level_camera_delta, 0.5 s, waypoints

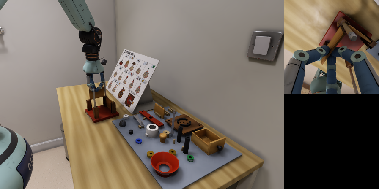R -224 304 782, -2 100 5, 61 5 -79, 1, tips 0 -12 147, 6 4 145, -6 3 146. Base. Camera 428, 1 39 92, 100 -3 0

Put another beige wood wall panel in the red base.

R500508499500500500504t499519490i490485490m511485489 B500500500
